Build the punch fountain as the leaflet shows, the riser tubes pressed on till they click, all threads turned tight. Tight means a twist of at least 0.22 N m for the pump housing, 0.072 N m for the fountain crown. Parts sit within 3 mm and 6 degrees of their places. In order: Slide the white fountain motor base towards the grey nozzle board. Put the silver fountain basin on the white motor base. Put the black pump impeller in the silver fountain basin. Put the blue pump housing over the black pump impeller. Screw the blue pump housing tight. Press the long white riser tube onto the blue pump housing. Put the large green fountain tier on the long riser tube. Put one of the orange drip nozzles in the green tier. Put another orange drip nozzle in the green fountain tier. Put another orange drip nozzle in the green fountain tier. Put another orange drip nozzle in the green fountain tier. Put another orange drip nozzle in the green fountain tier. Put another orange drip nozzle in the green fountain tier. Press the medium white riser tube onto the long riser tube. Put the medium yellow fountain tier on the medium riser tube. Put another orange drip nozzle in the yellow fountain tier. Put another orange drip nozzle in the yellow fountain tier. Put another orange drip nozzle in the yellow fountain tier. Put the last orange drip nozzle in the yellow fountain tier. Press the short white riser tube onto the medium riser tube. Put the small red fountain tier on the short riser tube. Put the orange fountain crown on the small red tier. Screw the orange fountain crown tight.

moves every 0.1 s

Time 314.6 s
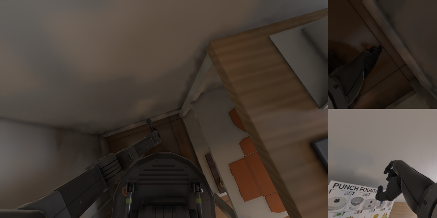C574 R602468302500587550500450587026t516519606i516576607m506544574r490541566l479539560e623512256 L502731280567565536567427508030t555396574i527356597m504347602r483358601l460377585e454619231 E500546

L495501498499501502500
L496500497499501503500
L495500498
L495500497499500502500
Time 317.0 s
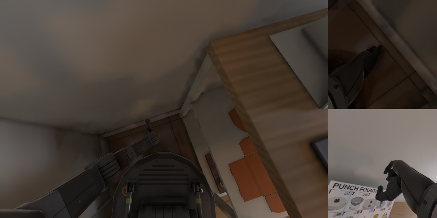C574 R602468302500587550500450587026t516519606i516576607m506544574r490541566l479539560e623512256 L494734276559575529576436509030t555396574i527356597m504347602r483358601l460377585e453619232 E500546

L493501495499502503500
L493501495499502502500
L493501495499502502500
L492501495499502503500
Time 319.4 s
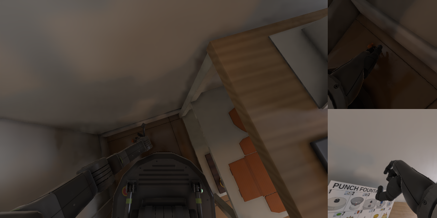C574 R603468302500587550500450587026t516519606i516576607m506544574r490541566l479539560e623512256 L476739265547587514588452502030t555396574i527356597m504347602r482357600l460377585e447620228 E500546

hold
hold
Lr500497497
hold
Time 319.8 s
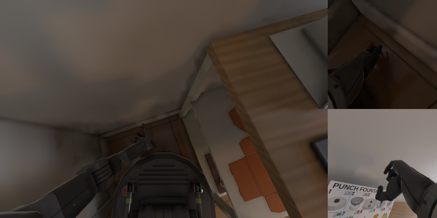C574 R603468302500587550500450587026t516519606i516576607m506544574r490541566l479539560e623512256 L476739264546587514588453502030t555396574i527356597m504347602r482356599l460377585e447620228 E500546

Lr500497496
hold
Lr500500499
L499499501r500501501
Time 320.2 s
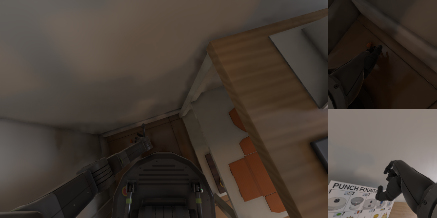C574 R603468302500587550500450587026t516519606i516576607m506544574r490541566l479539560e623512256 L476739264546587514588453502030t555396574i527356597m504347602r482355597l460377585e447620228 E500546

L497499502
L495499503
L495499503500501501500
L495499502
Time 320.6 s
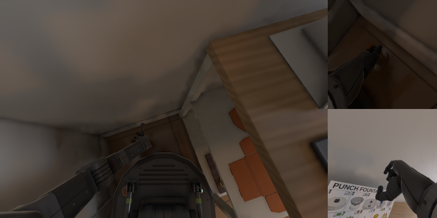C574 R603468302500587550500450587026t516519606i516576607m506544574r490541566l479539560e623512256 L474739265546588514589454502030t555396574i527356597m504347602r482355597l460377585e446620228 E500546

L496500500
L495500498500500501500
L495500498
L494499498
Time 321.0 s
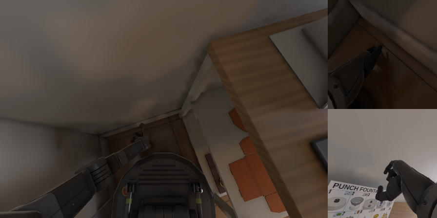C574 R603468302500587550500450587026t516519606i516576607m506544574r490541566l479539560e623512256 L472740265545588514589455501030t555396574i527356597m504347602r482355597l460377585e446620228 E500546

L494500498500500501500
L494500497
L493500498499500501500
L493500497
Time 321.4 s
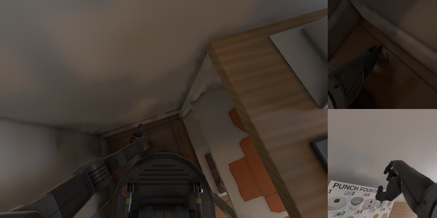C574 R603468302500587550500450587026t516519606i516576607m506544574r490541566l479539560e623512256 L470740264544589513590456502030t555396574i527356597m504347602r482355597l460377585e444620227 E500546

L493500498500500501500
L493500497500501501500
L493500497500501501500
L494500497500500501500
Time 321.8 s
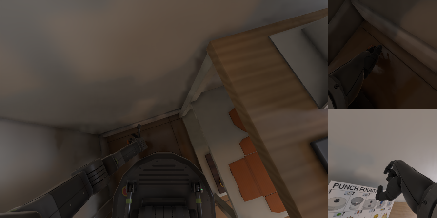C574 R603468302500587550500450587026t516519606i516576607m506544574r490541566l479539560e623512256 L467740263542590512590457501030t555396574i527356597m504347602r482355597l460377585e443620227 E500546

L494500498500500501500
L493500498500500502500
L492500498
L493500498500500501500
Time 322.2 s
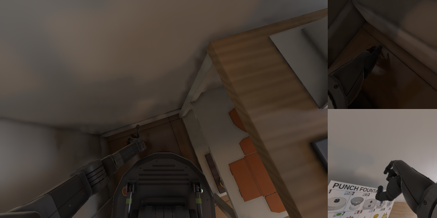C574 R603468302500587550500450587026t516519606i516576607m506544574r490541566l479539560e623512256 L464741262540591512591459501030t555396574i527356597m504347602r482355597l460377585e442620226 E500546

L493500498499500501500
L493500498
L493500498500500501500
L494500498500501501500
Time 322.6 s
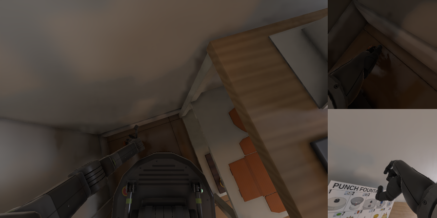C574 R603468302500587550500450587026t516519606i516576607m506544574r490541566l479539560e623512256 L461741261539591512592460502030t555396574i527356597m504347602r482355597l460377585e441620226 E500546

L494500497
L493500498500500501500
L494500498
L495500499500500501500
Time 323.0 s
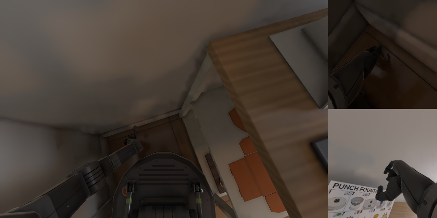C574 R603468302500587550500450587026t516519606i516576607m506544574r490541566l479539560e623513256 L458742260538592511592462501030t555396574i527356597m504347602r482355597l460377585e440620226 E500546

L495500498499500501500
L496500499
L496500499500500501500
L496500499
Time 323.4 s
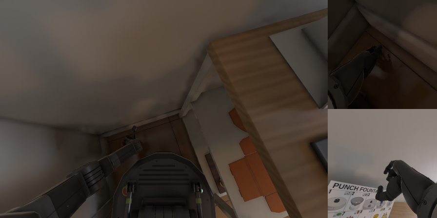C574 R603468302500587550500450587026t516519606i516576607m506544574r490541566l479539560e623513256 L457742260537592511593463501030t555396574i527356597m504347602r482355597l460377585e440620226 E500546

L497499499
L497499499
L497500499500500501500
L497500499
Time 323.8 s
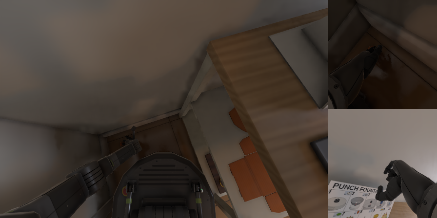C574 R603468302500587550500450587026t516519606i516576607m506544574r490541566l479539560e623513256 L455742259536593510593464501030t555396574i527356597m504347602r482355597l460377585e439620225 E500546

L498499499
L498499499
L498499499
hold
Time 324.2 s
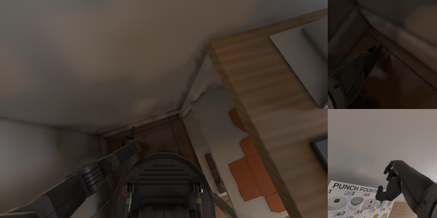C574 R603468302500587550500450587026t516519606i516576607m506544574r490541566l479539560e623513256 L454742259536593511593464501030t555396574i527356597m504347602r482355597l460377585e439620225 E500546

hold
hold
hold
hold
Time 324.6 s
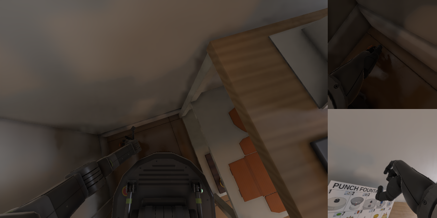C574 R603468302500587550500450587026t516519606i516576607m506544574r490541566l479539560e623513256 L454742259536593510593464501030t555396574i527356597m504347602r482355597l460377585e439620225 E500546

hold
hold
hold
hold
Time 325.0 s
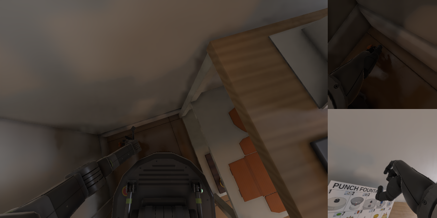C574 R603468302500587550500450587026t516519606i516576607m506544574r490541566l479539560e623513256 L454742259536593510593464501030t555396574i527356597m504347602r482355597l460377585e439620225 E500546

hold
L502498501
L504496501
L504492500
L503489499
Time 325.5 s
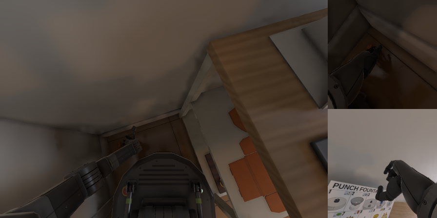C574 R603468302500587550500450587026t516519606i516576607m506544574r490541566l479539560e623513256 L456741260536593510593464501030t555396574i527356597m504347602r482355597l460377585e437620224 E500546

L503486498
L502486499
L501490499
L501494499
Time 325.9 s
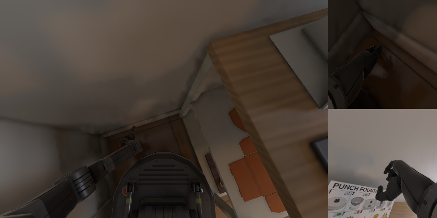C574 R603468302500587550500450587026t516519606i516576607m506544574r490541566l479539560e623513256 L457736259536593510593464501030t555396574i527356597m504347602r482355597l460377585e431620221 E500546

L500496500
hold
L500499500
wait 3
Lt504502501i499502502m500501501
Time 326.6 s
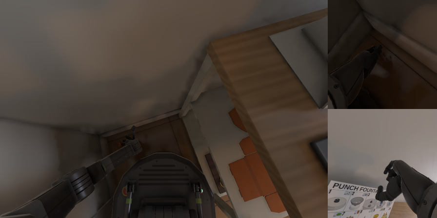C574 R603468302500587550500450587026t516519606i516576607m506544574r490541566l479539560e623513256 L457735259536593510593464501030t555396574i527356597m504347602r482355597l460377585e430619220 E500546

Lt519519511i496510510m499518514r500509508l500501501
Lt522548530i492520518m499571521r502545523l501517512
Lt500575543i490527520m501601489r505589506l510559515
Lt457590540i493526516m503584460r507591462l517579486
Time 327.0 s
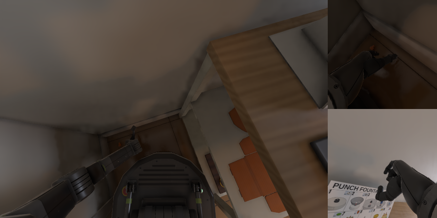C574 R603468302500587550500450587026t516519606i516576607m506544574r490541566l479539560e623513256 L457735259536593510593464501030t572454612i517380617m505437612r486426616l466418603e430619220 E500546

Lt445571522i496519510m502539456r506556451l515560463
Lt457538506l512525464
Lt481519497m500502493l505503484
Lt489508498m500500495r500500494l502500494
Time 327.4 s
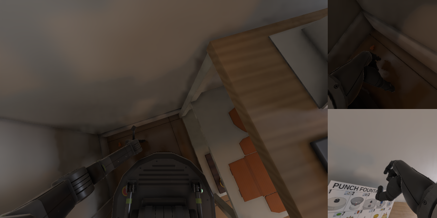C574 R603468302500587550500450587026t516519606i516576607m506544574r490541566l479539560e623513256 L457735259536593510593464501068t520509624i515395624m506457577r490460571l479462564e430619220 E500546

L500500500t494496499i500504501r500500495l501499496
L500501500t496488500i500509501
L499502500t499486501i500512501
L498502499500500501500i500509500
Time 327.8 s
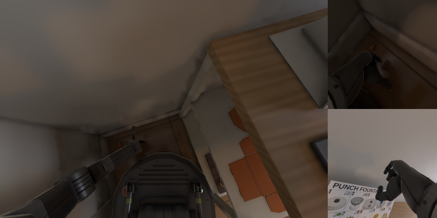C574 R603468302500587550500450587026t516519606i516576607m506544574r490541566l479539560e623513256 L456736259536593510593464501051t515497627i515407626m506456574r490460567l479461560e431619221 E500546

L497503499i500510500
L495504498t500498498i500510500
L493504497500499501500t500493499i500510499
L492505496t500499500i500499500
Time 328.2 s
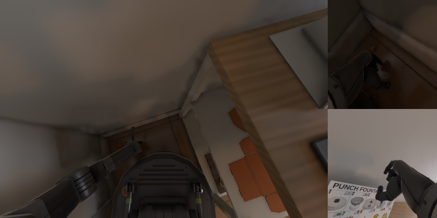C574 R603468302500587550500450587026t516519606i516576607m506544574r490541566l479539560e623513256 L454738258534593511594466502039t515492624i515419625m506456574r490460567l479461560e433620221 E500546

L491505494500499501500t500493500i500504500m500500498r500500498l500500498
L488505493500499502500t500497500i500502500m501500500r500500499l500500499
L486504491500499502500m500500501
L485504490500498502500t500501500m500500501r500500501l500500501
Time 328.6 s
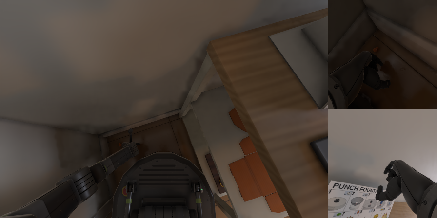C574 R603468302500587550500450587026t516519606i516576607m506544574r490541566l479539560e623513256 L449740255532594511595468504035t515489624i515421625m506456574r490460565l479461559e433620221 E500546

L483504488500498502500t500496500i500505500m500500499r500499500l500501500
L482504487500498502500t500499500i499500500m500501500r500500501l500500501
L481504487500498503500t500497500i500502500m500501500
L481503487500498503500i500498500m500500501
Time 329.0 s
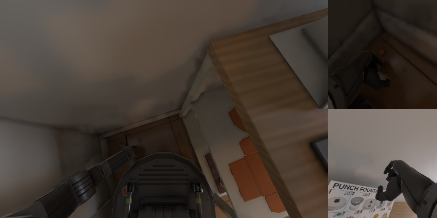C574 R603468302500587550500450587026t516519606i516576607m506544574r490541566l479539560e623513256 L441742250528595512596471506032t515487624i515422625m506457574r490460566l479461560e432620218 E500546

L481503488500498503500
L480503489500498504500
L481502490500498504500i500499500e504501494
L482502490500497504500e504501494
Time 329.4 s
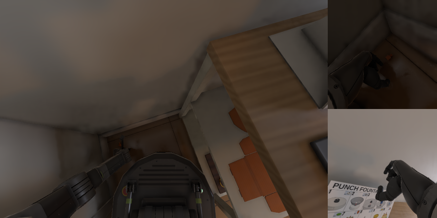C574 R603468302500587550500450587026t516519606i516576607m506544574r490541566l479539560e623513256 L433744245522597512597476510032t515486624i515421625m506457575r490460567l479461560e432620216 E500546

L483502491500497504500e503501497
L487501495500498503500e502501501
L490500496500499502500
L492500498500499501500
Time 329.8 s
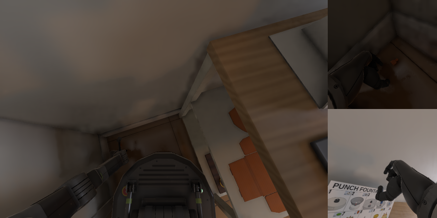C574 R603468302500587550500450587026t516519606i516576607m506544574r490541566l479539560e623513256 L428744243518598513597480512032t515486624i515421625m506457575r490460567l479461560e432620216 E500546

L494500498500499501500
hold
hold
hold
B501500500
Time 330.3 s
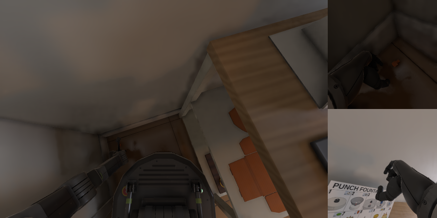C574 R603468302500587550500450587026t516519606i516576607m506544574r490541566l479539560e623513256 L426744243517598513597481513032t515486624i515421625m506457575r490460567l479461560e432620216 E500546

B503501499
B506503499
B509504498
B511505498
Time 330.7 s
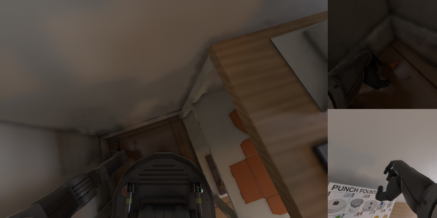C574 R603468302500587550500450587026t516519606i516576607m506544574r490541566l479539560e623513256 L427745243517598513597481513032t515486624i515421625m506457575r490460567l479461560e433620215 E500546

B512505498
L500499500 B512506498
B512506498
B510505498
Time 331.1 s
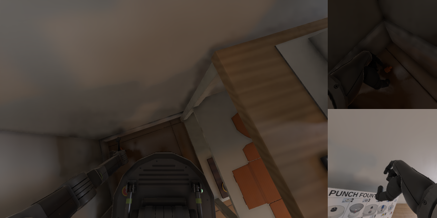C574 R603468302500587550500450587026t516519606i516576607m506544574r490541566l479539560e623513256 L427744243517598513597481513032t515486624i515421625m506457575r490460567l479461560e433620215 E500546

B509503498
B506502499
hold
hold
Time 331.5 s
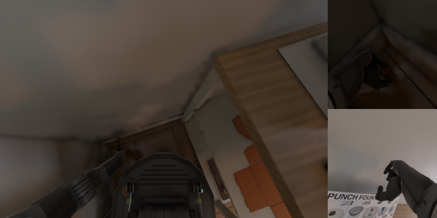C574 R603468302500587550500450587026t516519606i516576607m506544574r490541566l479539560e623512256 L427744242517598513597481513032t515486624i515421625m506457575r490460567l479461560e432620215 E500546

hold
hold
hold
hold
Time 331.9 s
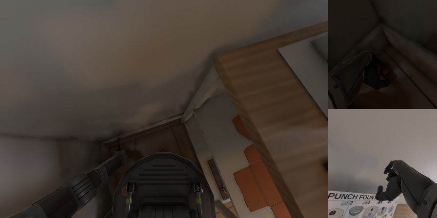C574 R603468302500587550500450587026t516519606i516576607m506544574r490541566l479539560e623513256 L427744243517598513597481513032t515486624i515421625m506457575r490460567l479461560e432620216 E500546

hold
Lt500498500i500502500
L499500500t500492500i500508500
L499501499500499500500t500495500i500505500
L500501499t500495499i501505499m500500498r500500498l500500499
L500501500t500499500i500502500m500500499r500500499
